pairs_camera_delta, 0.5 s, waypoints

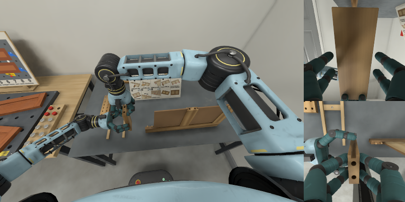R -124 44 468, -1 62 78, 99 -8 8, 12, tips 19 -15 130, 19 13 130, -19 13 131, -19 -15 131. L -132 93 530, 99 -8 6, -10 -78 62, 75, tips 19 45 131, 19 -46 131, -19 -46 131, -19 45 131. Base. Camera 667, 0 -63 -78

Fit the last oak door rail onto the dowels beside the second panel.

R: position x=+17 y=-2 z=+0 rotation rx=-0.3 ry=+16.9 rz=+20.8 grip=-12 thumb thumb_x=+0 thumb_y=+26 thumb_z=-14 index index_x=+0 index_y=-38 index_z=-27 middle middle_x=+0 middle_y=-39 middle_z=-29 ring ring_x=+0 ring_y=+40 ring_z=-28 | L: position x=-52 y=+5 z=-3 rotation rx=-0.1 ry=-0.4 rz=+0.1 grip=-38 thumb thumb_x=+0 thumb_y=-18 thumb_z=-1 index index_x=+0 index_y=+20 index_z=-1 middle middle_x=+0 middle_y=+20 middle_z=-1 ring ring_x=+0 ring_y=-20 ring_z=-1 | base forward=+0 left=+0 turn_left=+0.0
